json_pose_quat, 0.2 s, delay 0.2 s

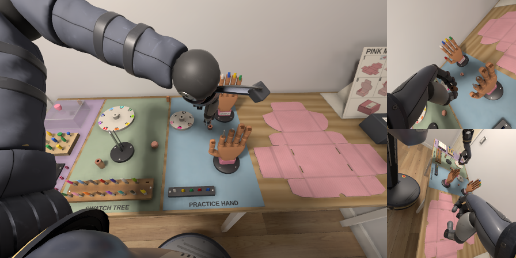R 441 -410 276, 0 0 -100, 8 100 0, 14, tips 17 26 106, 17 67 108, 6 43 74, -10 40 66, -21 39 60. L 437 87 219, -1 0 -100, -100 -9 1, 10, tips 15 -34 124, 24 -59 126, 6 -60 125, -10 -42 59, -22 -40 53. Base. Head 19 50. Camera 124 25 550, 61 21 -77, 32 -95 0
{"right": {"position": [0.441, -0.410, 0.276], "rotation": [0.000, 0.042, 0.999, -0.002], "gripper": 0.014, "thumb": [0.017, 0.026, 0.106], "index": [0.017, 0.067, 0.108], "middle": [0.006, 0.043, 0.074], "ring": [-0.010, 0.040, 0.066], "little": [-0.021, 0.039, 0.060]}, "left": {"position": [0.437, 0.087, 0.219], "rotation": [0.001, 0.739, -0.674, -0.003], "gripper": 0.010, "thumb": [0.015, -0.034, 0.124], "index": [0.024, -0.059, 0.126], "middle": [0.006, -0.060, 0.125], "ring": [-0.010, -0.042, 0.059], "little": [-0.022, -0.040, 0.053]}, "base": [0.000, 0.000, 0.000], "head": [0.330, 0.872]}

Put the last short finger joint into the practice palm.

{"right": {"position": [0.440, -0.410, 0.276], "rotation": [0.000, 0.042, 0.999, -0.001], "thumb": [0.016, 0.027, 0.106], "middle": [0.006, 0.044, 0.073]}, "left": {"position": [0.433, 0.036, 0.224], "rotation": [-0.001, 0.823, -0.568, 0.001], "gripper": 0.000, "thumb": [0.016, -0.040, 0.123], "index": [0.023, -0.056, 0.125], "middle": [0.006, -0.058, 0.124], "ring": [-0.011, -0.042, 0.058], "little": [-0.021, -0.040, 0.053]}, "head": [0.329, 0.873]}
